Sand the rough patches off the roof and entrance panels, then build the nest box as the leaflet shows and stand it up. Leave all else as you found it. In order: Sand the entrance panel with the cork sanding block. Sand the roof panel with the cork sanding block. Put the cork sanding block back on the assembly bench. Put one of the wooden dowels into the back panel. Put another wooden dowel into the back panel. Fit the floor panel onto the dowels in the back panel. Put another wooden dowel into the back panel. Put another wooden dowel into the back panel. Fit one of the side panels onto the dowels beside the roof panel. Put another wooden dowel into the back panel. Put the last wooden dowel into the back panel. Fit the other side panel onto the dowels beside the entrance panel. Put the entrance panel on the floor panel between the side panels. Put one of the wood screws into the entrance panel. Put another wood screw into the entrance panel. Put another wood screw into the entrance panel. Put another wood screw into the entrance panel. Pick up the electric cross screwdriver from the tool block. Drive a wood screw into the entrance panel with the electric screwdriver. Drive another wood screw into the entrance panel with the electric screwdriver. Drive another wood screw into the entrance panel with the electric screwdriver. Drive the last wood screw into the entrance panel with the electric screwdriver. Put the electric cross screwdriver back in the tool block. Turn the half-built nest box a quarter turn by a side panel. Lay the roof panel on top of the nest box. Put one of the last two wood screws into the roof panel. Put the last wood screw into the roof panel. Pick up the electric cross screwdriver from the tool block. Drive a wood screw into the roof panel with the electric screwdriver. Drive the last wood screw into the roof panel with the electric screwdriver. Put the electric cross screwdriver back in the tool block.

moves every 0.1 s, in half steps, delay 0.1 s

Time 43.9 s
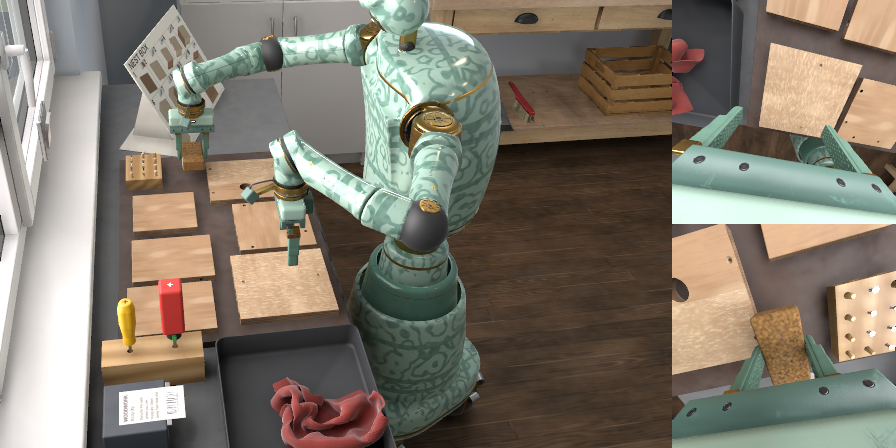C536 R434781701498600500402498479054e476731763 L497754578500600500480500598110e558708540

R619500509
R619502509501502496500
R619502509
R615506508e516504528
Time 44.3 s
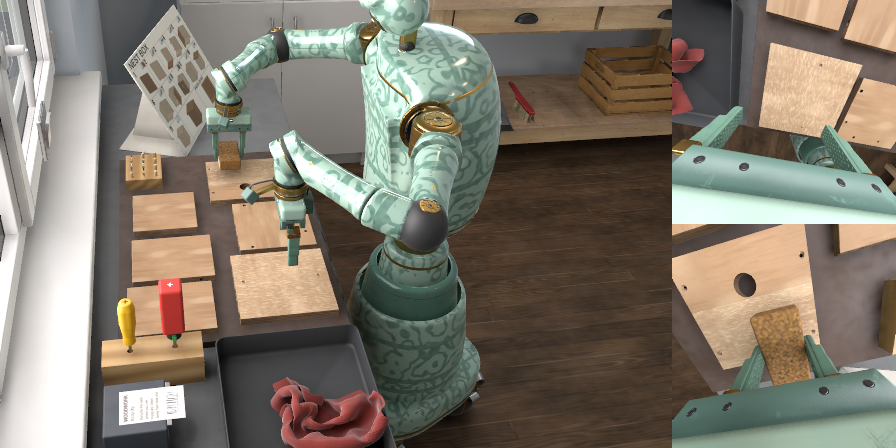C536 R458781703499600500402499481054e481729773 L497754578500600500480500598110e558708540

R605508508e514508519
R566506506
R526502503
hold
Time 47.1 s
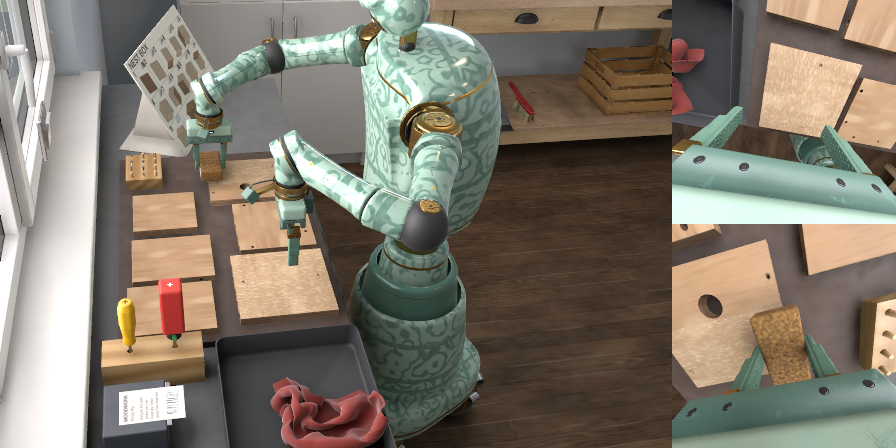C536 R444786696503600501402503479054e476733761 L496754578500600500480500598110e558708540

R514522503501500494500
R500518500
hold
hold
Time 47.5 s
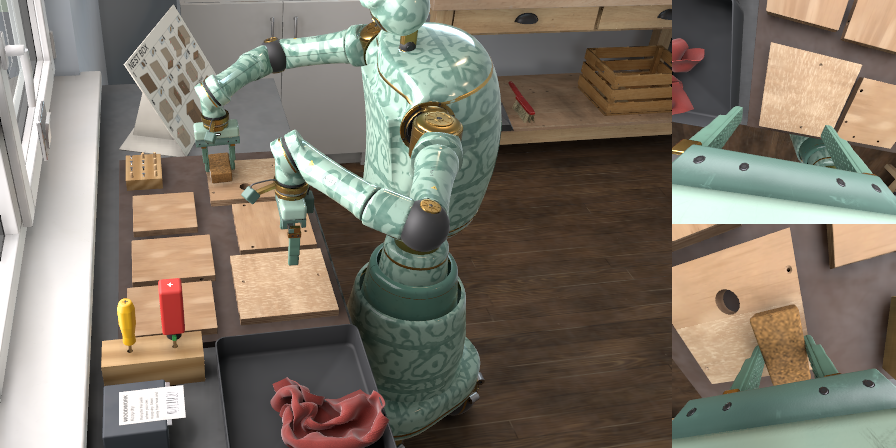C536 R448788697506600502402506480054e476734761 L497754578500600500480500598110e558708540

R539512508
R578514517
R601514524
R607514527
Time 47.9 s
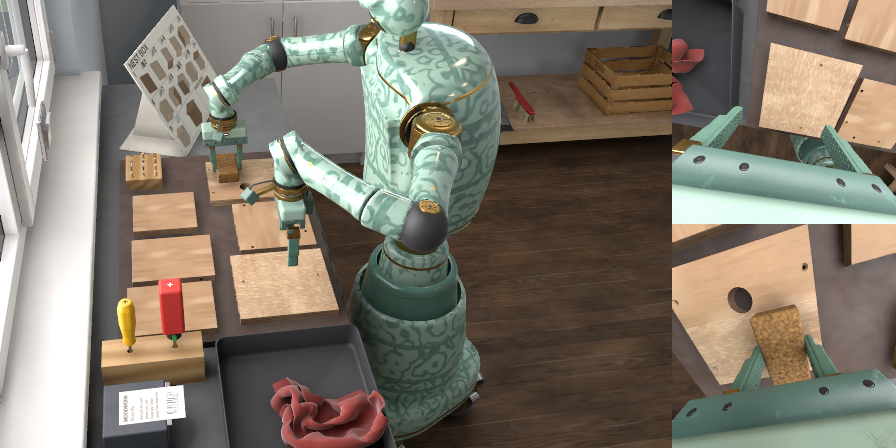C536 R457788699504600501402504479054e479734768 L497754578500600500480500598110e558708540

R605514527
R605516527e523512534
R605516525
R603514524
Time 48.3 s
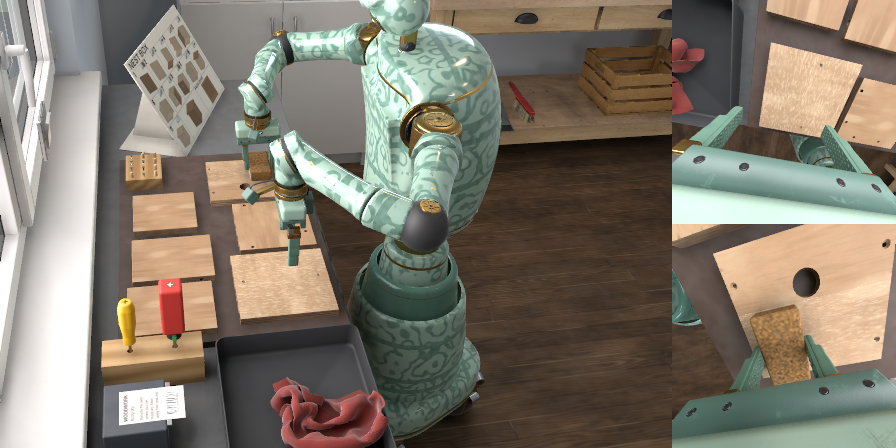C536 R478788703503600501402503480054e484734776 L497754578500600500480500598110e558708540

R572502517
R535490509
R486488497500500502500
R451492490497500514500
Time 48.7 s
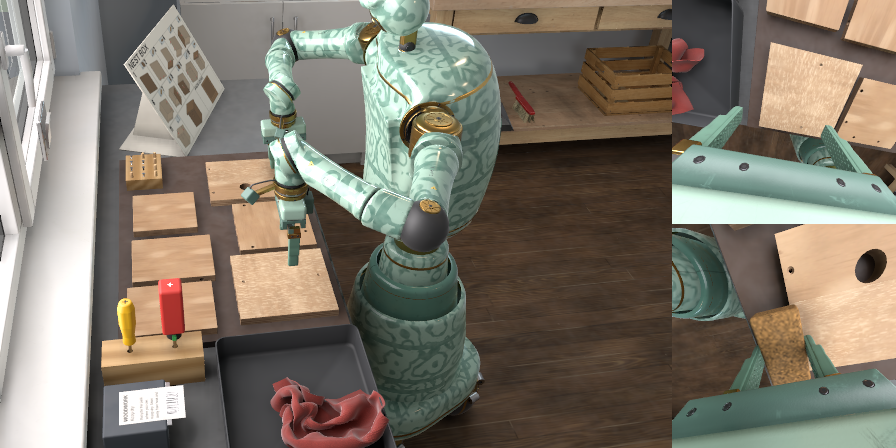C536 R489787706506600501402506479054e485733778 L497754578500600500480500598110e558709540

R437498487496500518500
R439502487496500518500
R463512492497500514500
R482522496
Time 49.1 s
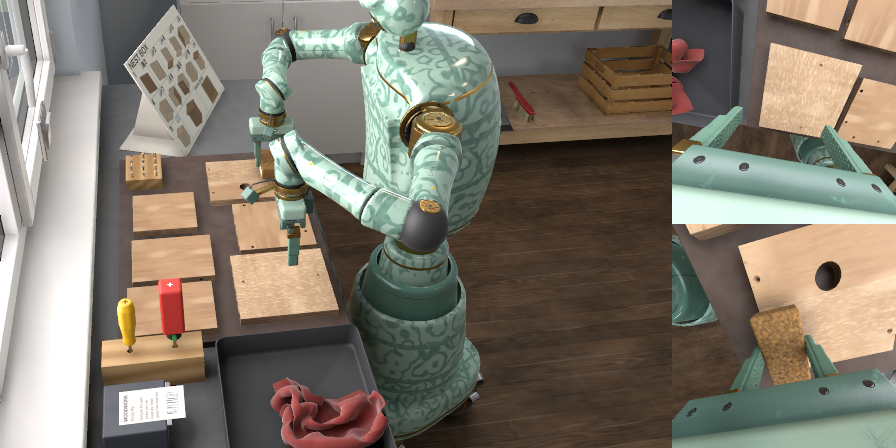C536 R477787703495600499402495479054e484734776 L496754578500600500480500598110e558708540

R463516492
R424516484e493516476
R398514478e489516467
R396514478e486514462
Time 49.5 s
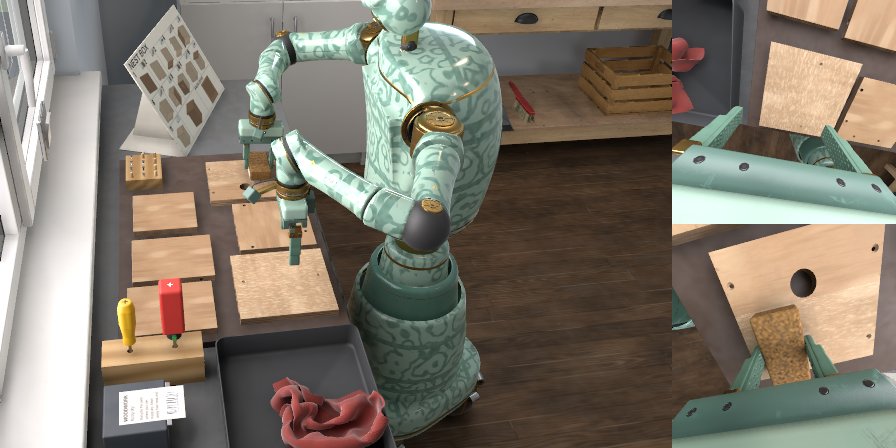C536 R466788701495600499402495479054e482735771 L497754578500600500480500598110e558708540

R400512481e484512458
R400512481
R398512478
R406510480
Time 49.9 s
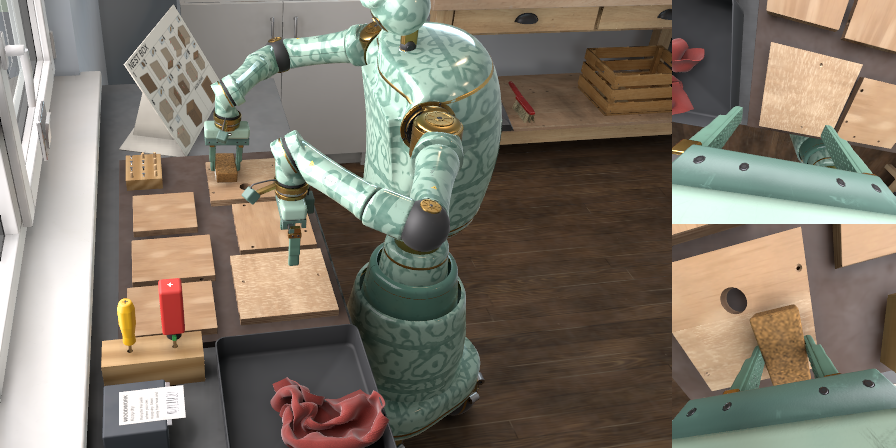C536 R448788697495600499402495479054e478735764 L497754578500600500480500598110e558708540

R437498489
R474484497499500504500
R518482504501500496500
R551490511503500486500
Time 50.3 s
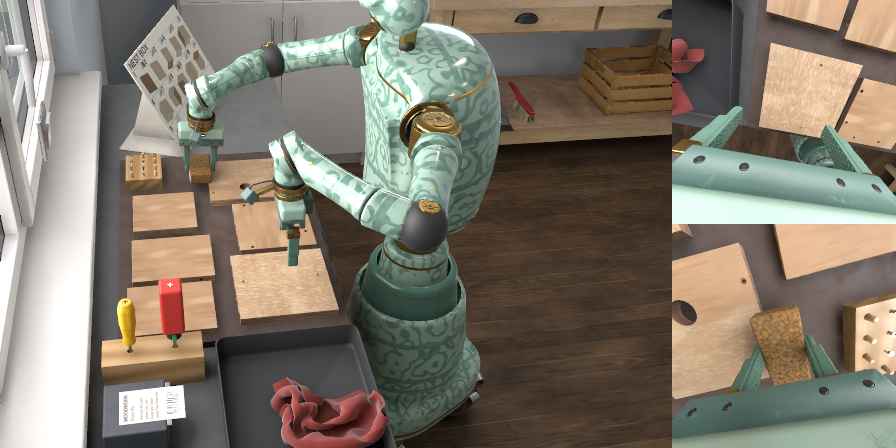C536 R435786694494600499402494479054e475734758 L496754578500600500480500598110e558708540

R565500514504500480500
R562504515504500480500
R537514508
R514522503501500494500
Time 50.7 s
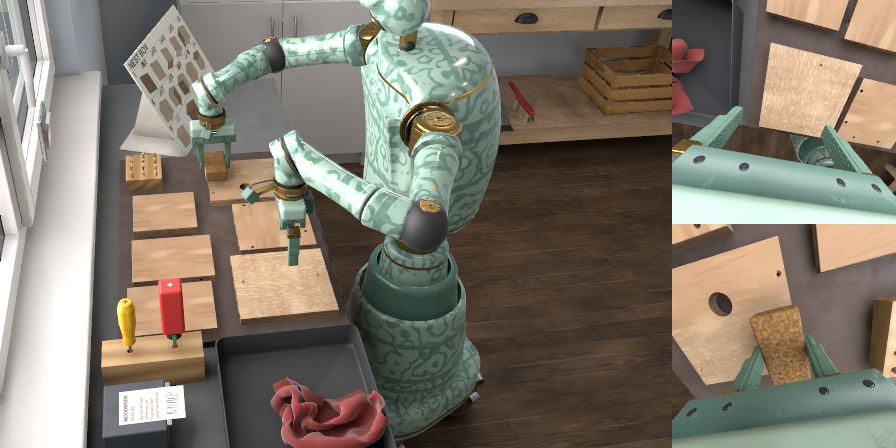C536 R446786697504600501402505479054e476733761 L496754578500600500480500598110e558708540

R502518500
hold
hold
R539514510
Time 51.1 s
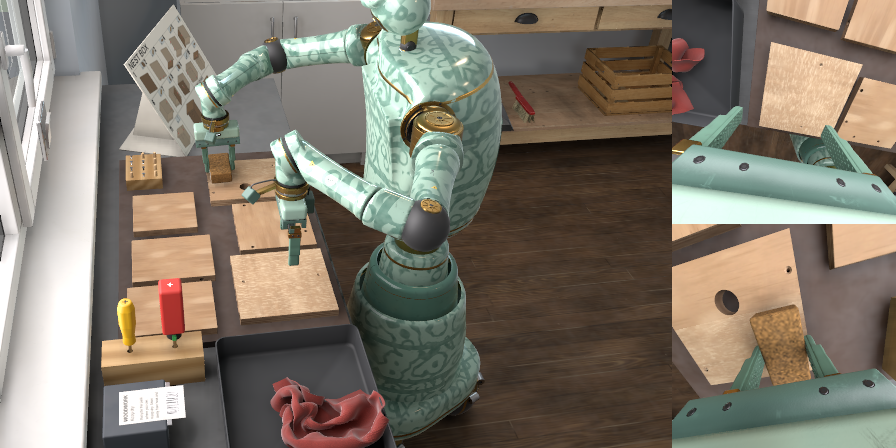C536 R447788697506600502402506479054e477734761 L497754578500600500480500598110e558708540

R578514519
R605514525
R607514525
R605514525
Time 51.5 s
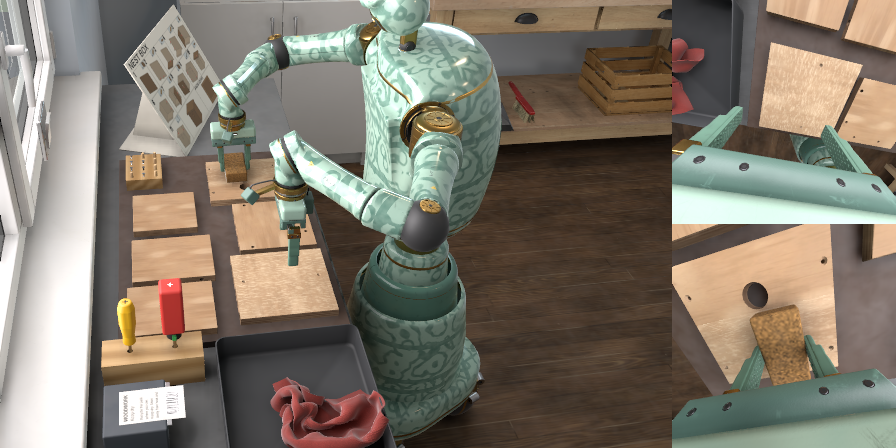C536 R462788700504600501402504479054e481734770 L497754578500600500480500598110e558708540

R605516527e523512534
R607516527504500493500e520514529
R603514524
R572502517
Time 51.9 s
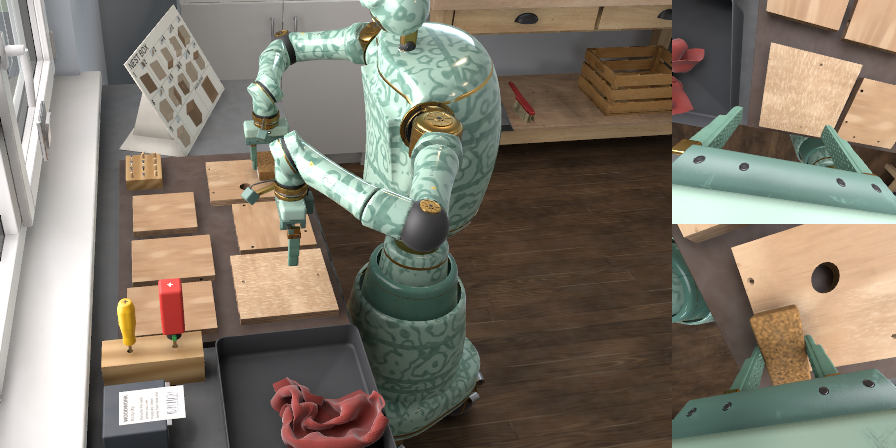C536 R483788704503600501402503480054e485734777 L497754578500600500480500598110e558708540

R535490509
R486488499502500502500
R451492490497500514500
R437498487496500518500
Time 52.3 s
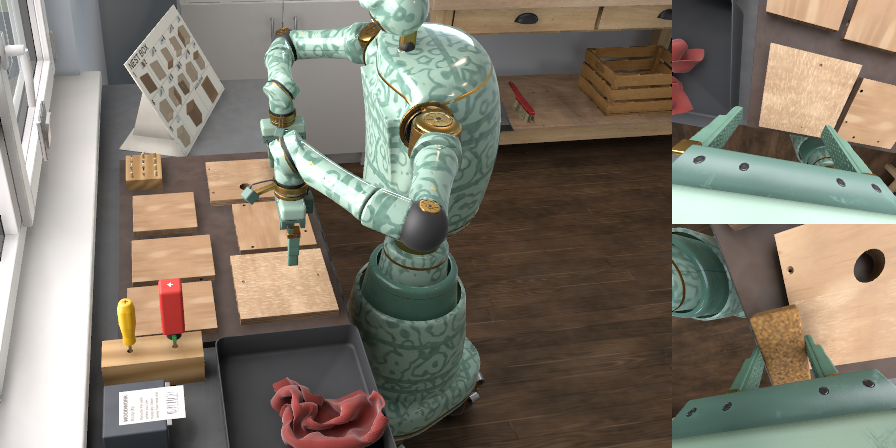C536 R486786705503600501402503480054e484733777 L496754578500600500480500598110e558708540

R439502487496500518500
R463512492497500514500
R482522496
R463518492
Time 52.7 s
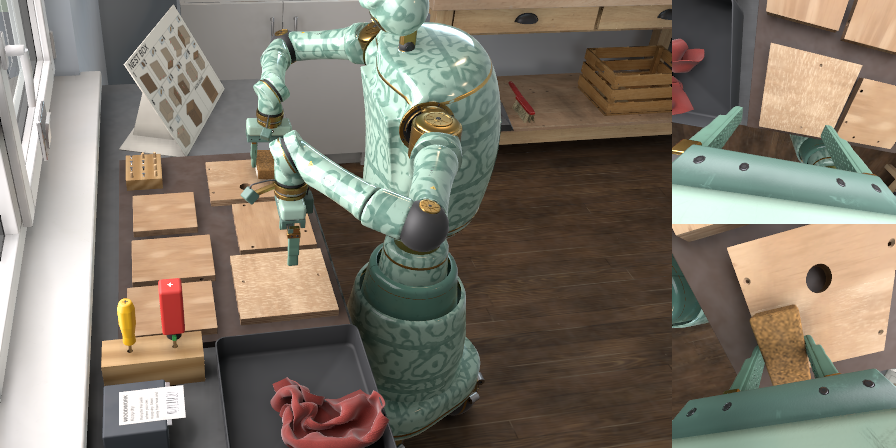C536 R476788703494600499402494479054e484734776 L497754578500600500480500598110e558708540

R424516484
R398514478e490516469
R394514479499500504500
R400514481
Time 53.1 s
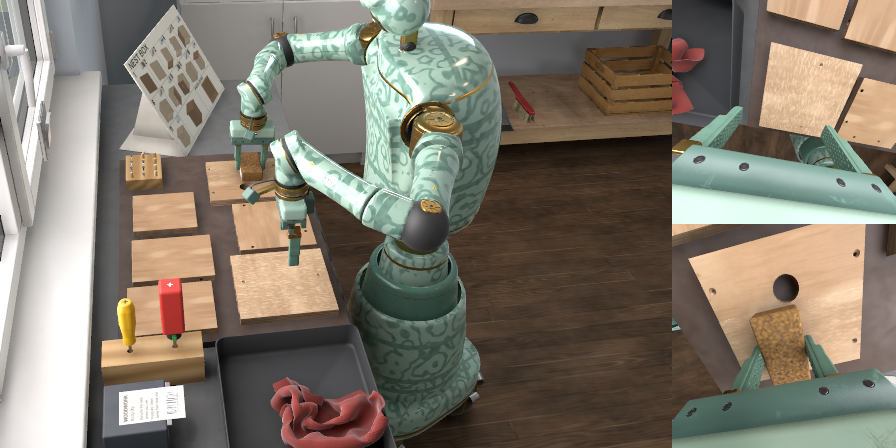C536 R464788700495600500402495479054e482735771 L497754578500600500480500598110e558708540

R402512481
R396512478
R404510479
R437498489
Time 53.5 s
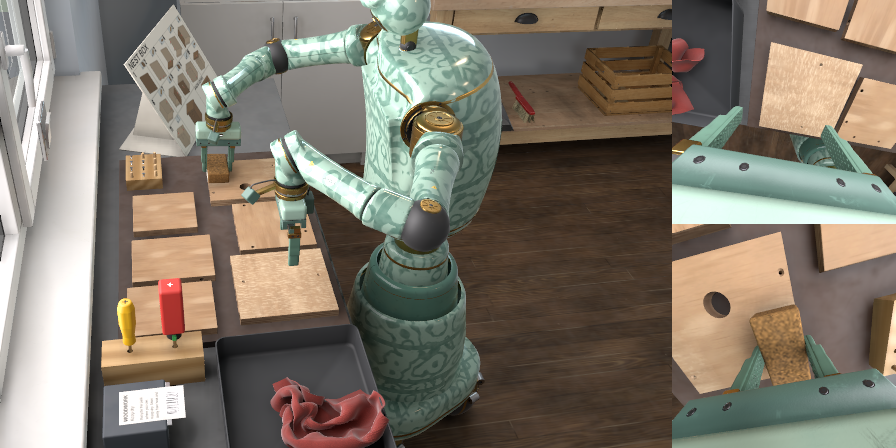C536 R443788696495600500402495479054e477735761 L497754578500600500480500598110e558708540

R476486497499500504500
R517484506499500496500
R551490511501500486500
R565498514504500482500
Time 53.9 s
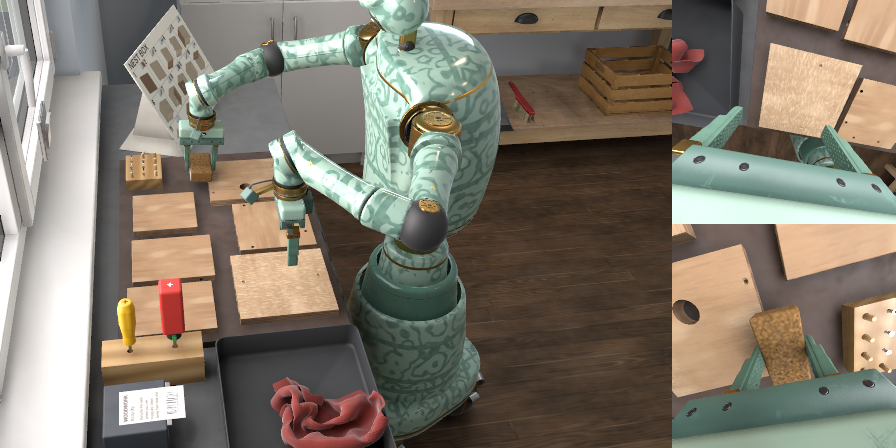C536 R438786695496600499402496479054e476734759 L496754578500600500480500598110e558708540

R563502513506500481500
R539514508
R512522503501500494500
R500518500
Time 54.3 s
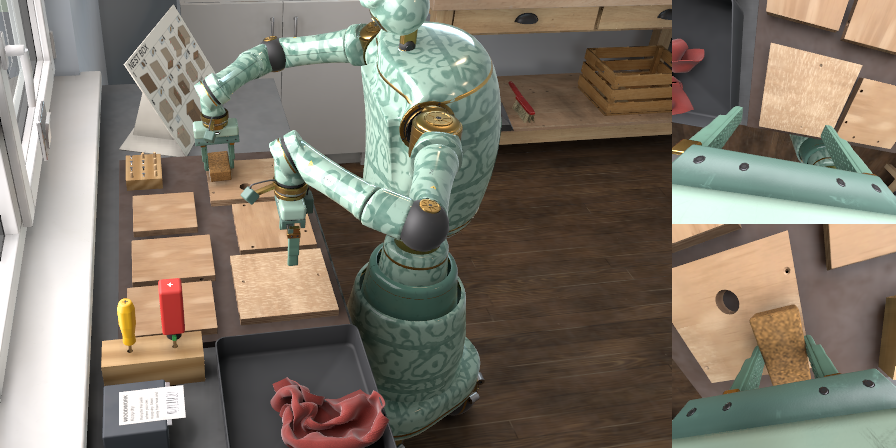C536 R447787697506600502402506479054e476733761 L497754578500600500480500598110e558708540

hold
hold
R539512510
R580512519
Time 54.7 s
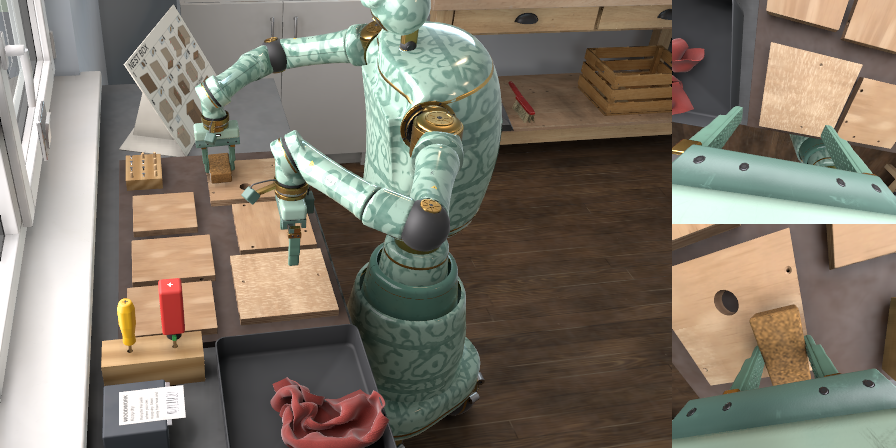C536 R447788697505600502402506479054e477734761 L497754578500600500480500598110e558708540

R603514524
R605514525e523512544
R605514525502500492500
R605514525
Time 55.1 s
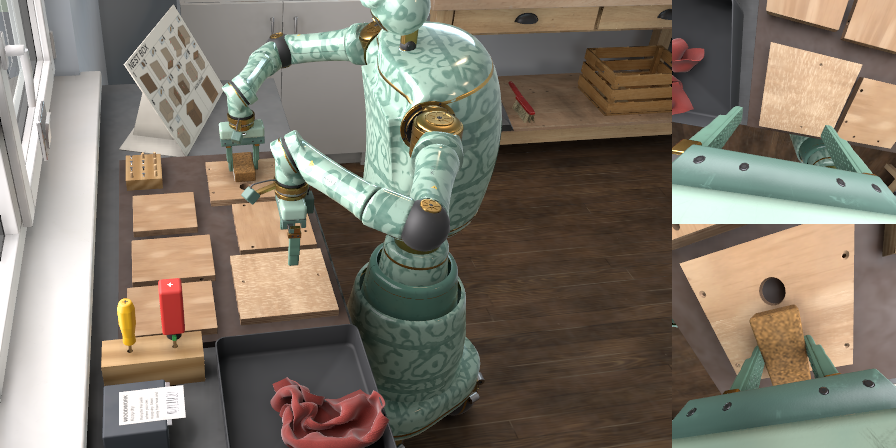C536 R467788701503600501402503479054e482734772 L497754578500600500480500598110e558708540

R607514527
R601512526
R570500517
R532490505501500494500
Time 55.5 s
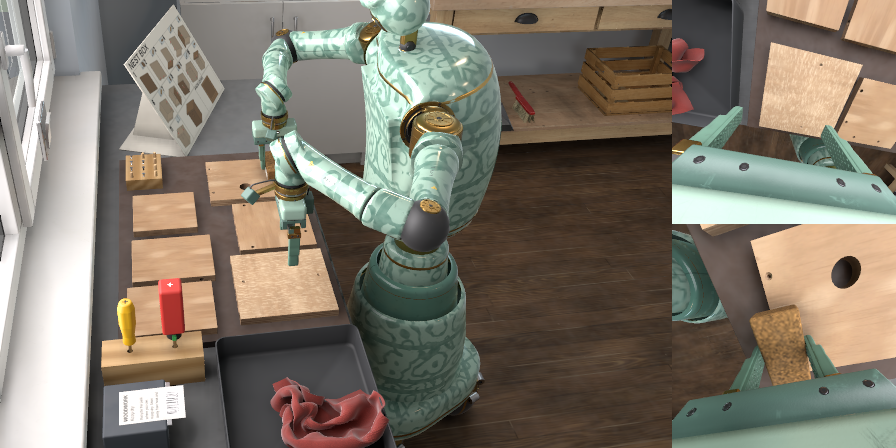C536 R485788705503600501402504479054e484734777 L497754578500600500480500598110e558708540

R490488479499500504500
R462492457497500514500
R449498444496500518500
R446500446496500518500e481516453
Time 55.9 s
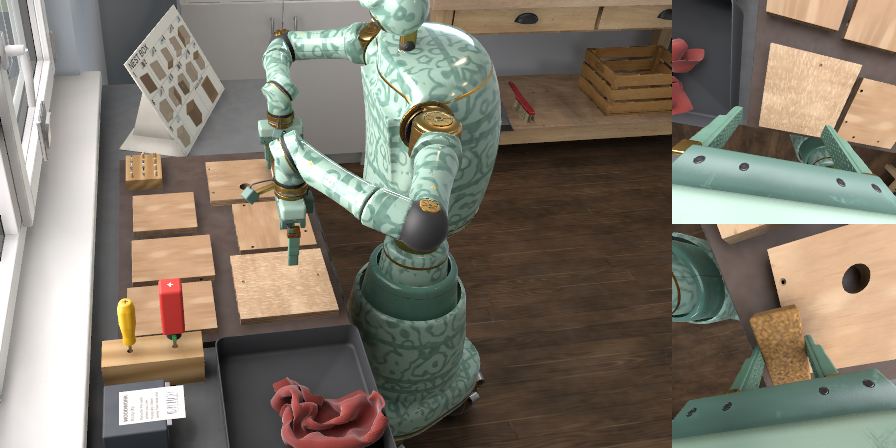C536 R486786702502600501402502479054e482733774 L497754578500600500480500598110e558708540

R466512466497500512500
R484522488
R463518492
R424514484499500504500
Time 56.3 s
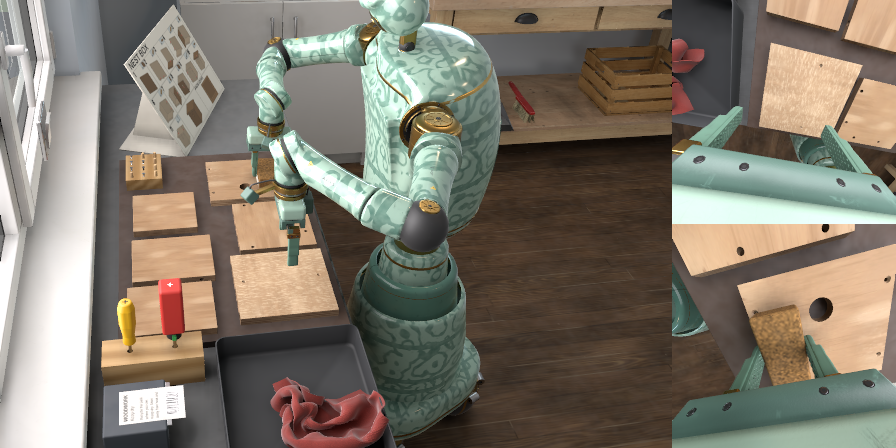C536 R478788694495600500402495479054e479736766 L497754578500600500480500598110e558708540

R396514478
R394512479
R397512482
R396512482
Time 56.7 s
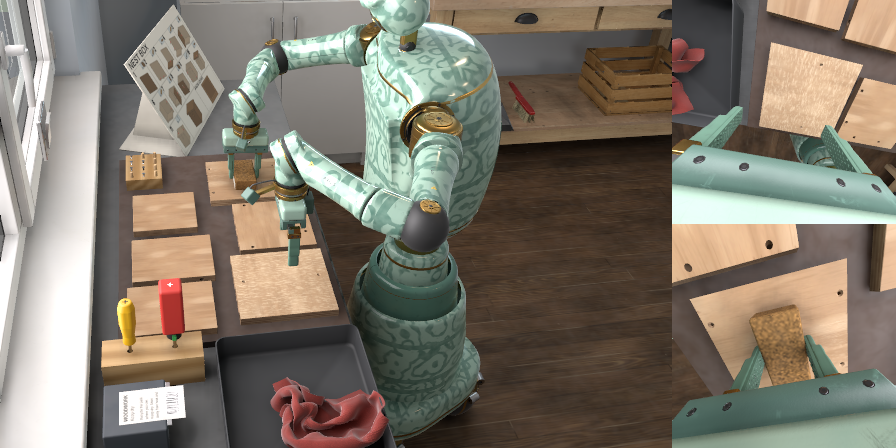C536 R458788690495600500402495479054e476735759 L497754578500600500480500598110e558708540

R394512479497500505500
R402508481
R435496488
R475484495497500503500
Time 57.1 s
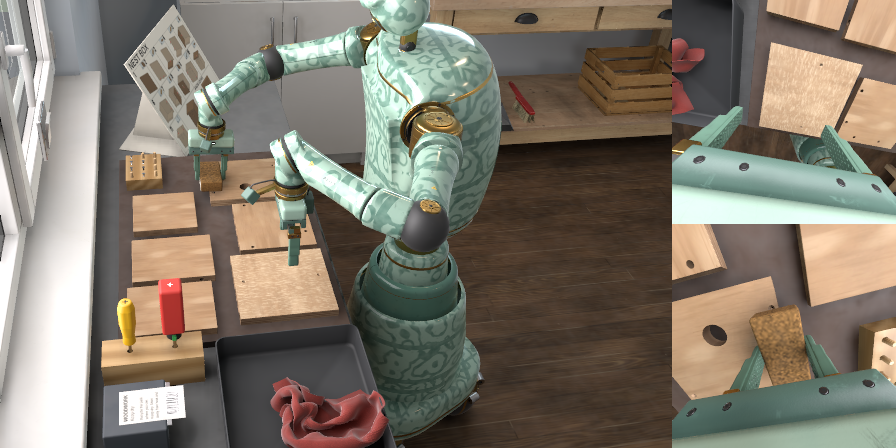C536 R440788686495600500402495479054e474735751 L497754578500600500480500598110e558708540

R518484504499500496500
R550490513503500486500
R564498516506500481500
R562504515506500481500e503502513
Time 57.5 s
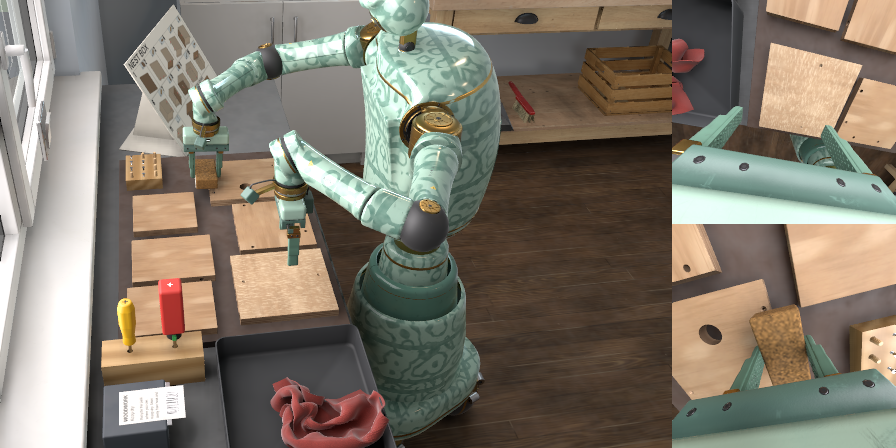C536 R443786687499600500402499479054e474733753 L497754578500600500480500598110e558708540

R539514508503500486500
R514524503
R500518500
R500512502500500500500
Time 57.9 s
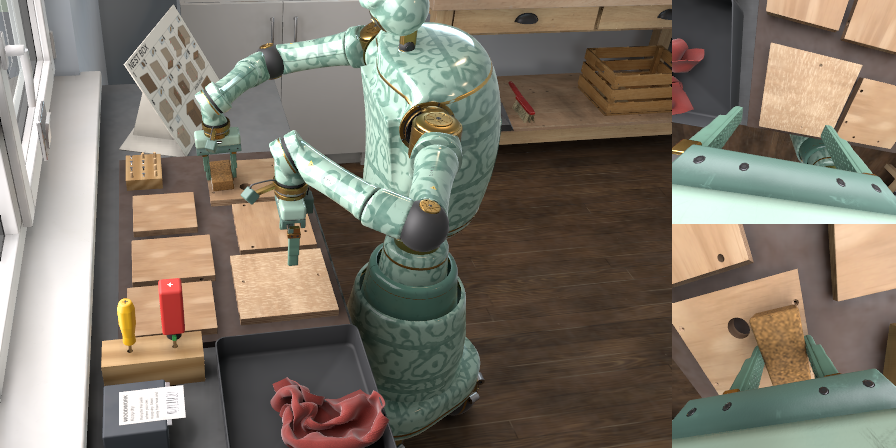C536 R449788688506600502402507479054e475735754 L497754578500600500480500598110e558708540

R500512502
hold
R505512503
R539512510
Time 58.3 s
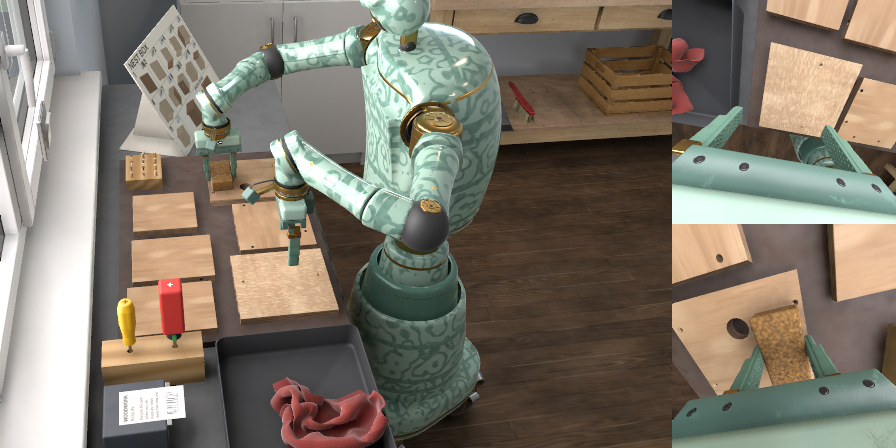C536 R449788688506600502402506479054e475735754 L497754578500600500480500598110e558708540

R578512519
R601512524
R605512525
R605514525
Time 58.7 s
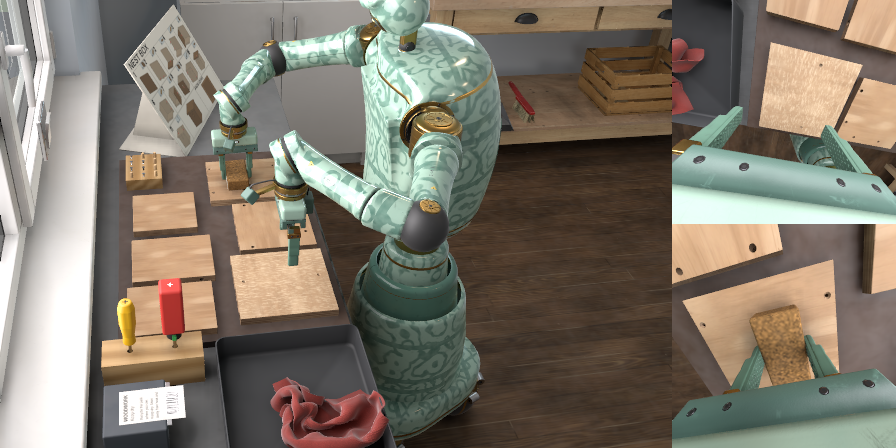C536 R462788691504600501402504479054e477735760 L497754578500600500480500598110e558708540

R605514527
R607514527e515512524
R603512524e513514517
R572500517e505502507
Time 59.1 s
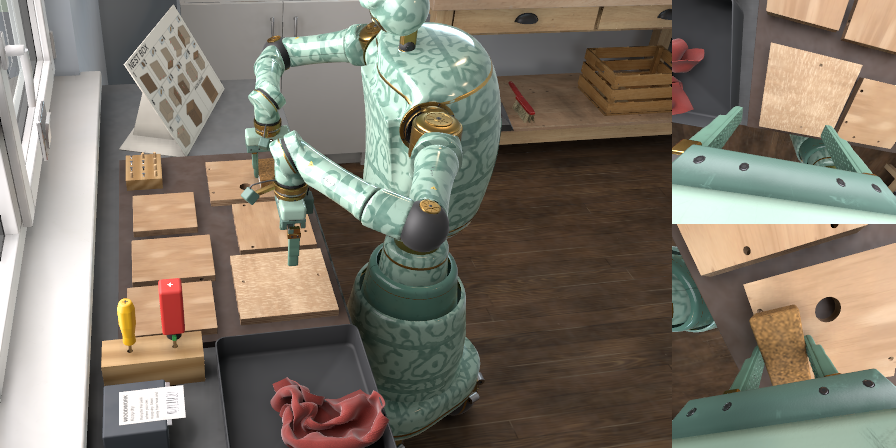C536 R482788695503600501402503479054e479735767 L497754578500600500480500598110e558708540

R535488509504500493500e498490500
R486486497502500502500
R453492488497500514500
R435498486496500520500
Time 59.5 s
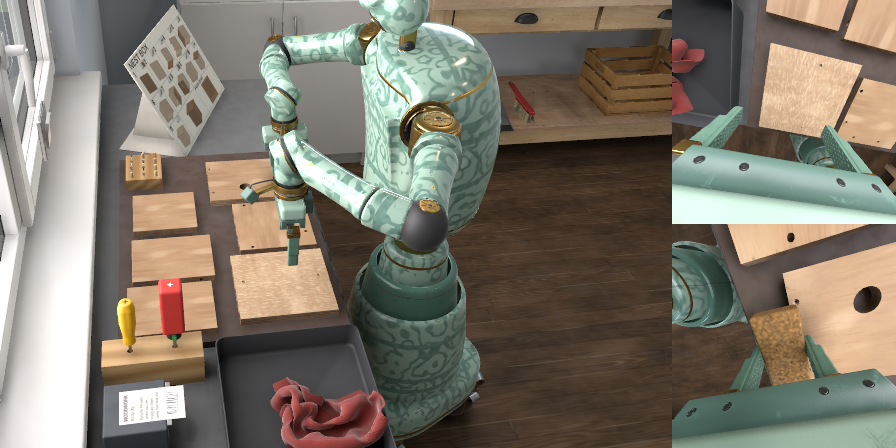C536 R488786697504600502402504479054e479734768 L497754578500600500480500598110e558708540

R439502487496500518500
R463512492497500512500
R482522496
R463518492
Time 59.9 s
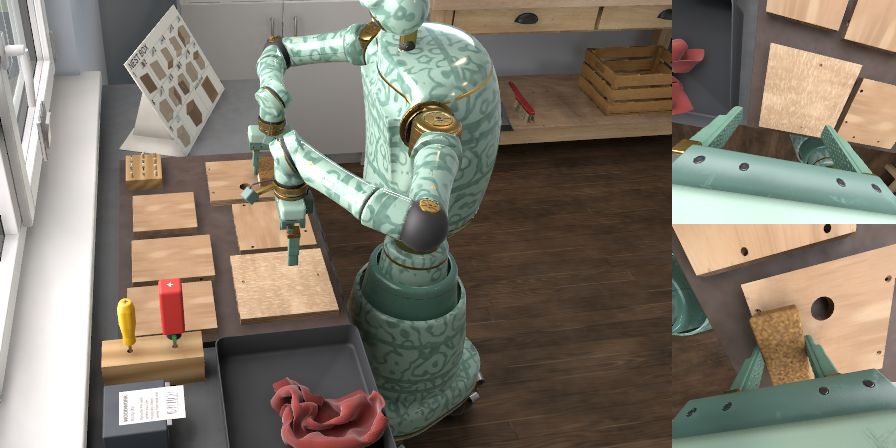C536 R478788694494600499402494479054e480736767 L496754578500600500480500598110e558708540

R424514484
R398512478
R396512480e494516470
R398512480497500505500
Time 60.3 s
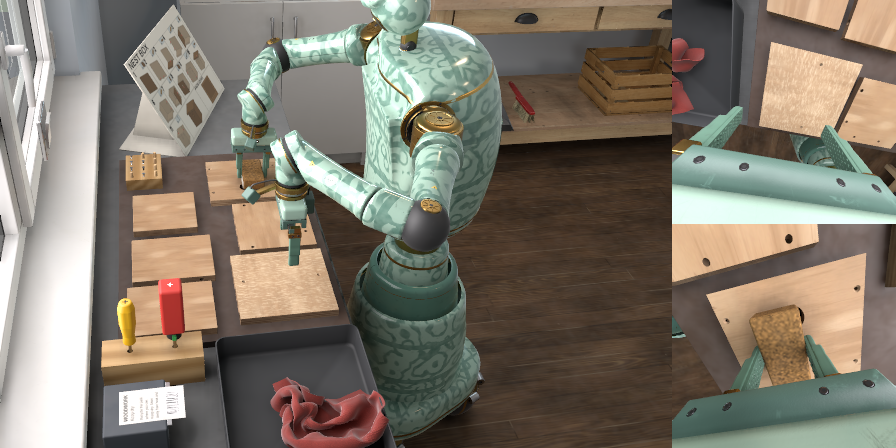C536 R463788691496600500402496479054e477736761 L497754578500600500480500598110e558708540

R398512480
R396510480
R404508481
R435496486
